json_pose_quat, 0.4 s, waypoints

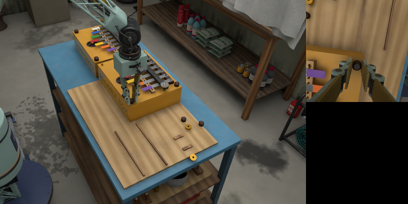R 669 -302 146, 0 0 -100, -100 0 0, 24. Base. Camera 206 -1215 1072, 39 62 -68, 86 -51 3
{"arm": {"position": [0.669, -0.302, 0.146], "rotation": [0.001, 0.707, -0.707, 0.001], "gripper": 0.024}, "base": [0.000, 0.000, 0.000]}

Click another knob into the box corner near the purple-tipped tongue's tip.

{"arm": {"position": [0.669, -0.301, 0.148], "rotation": [0.002, 0.709, -0.705, 0.000], "gripper": 0.035}}
